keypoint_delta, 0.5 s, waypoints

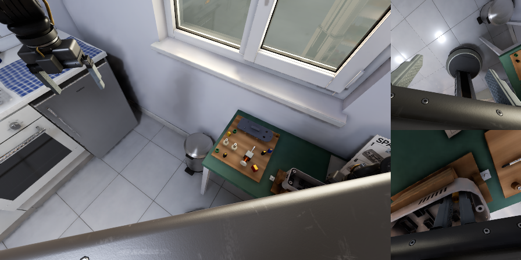R 548 702 149, 0 100 0, 66 0 -75, 13. L -334 318 358, 0 100 0, 98 0 18, 110. Base. Camera 800, 0 84 55, 100 0 0

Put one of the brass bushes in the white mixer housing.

R500505499504501495495501505 L500500500 B500500500
